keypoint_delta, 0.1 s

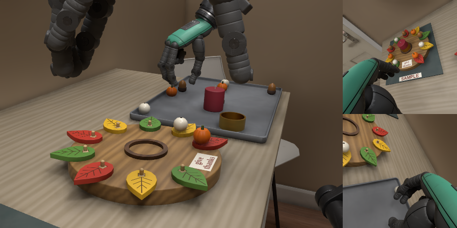R 37 194 818, 0 100 0, -93 0 -38, 32, tips 15 23 124, 24 70 125, 7 70 125, -10 40 65, -22 40 59. L -6 50 261, 0 100 0, 100 0 -7, 96, tips 15 12 123, 21 -106 124, 4 -106 125, -13 -107 122, -28 -104 102. Base. Camera 282, 2 32 95, 100 -6 0

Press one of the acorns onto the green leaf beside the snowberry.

R501506555497500499505500502t500500500i500500500m500500500r500500501l501499501 L500500500 B500500500
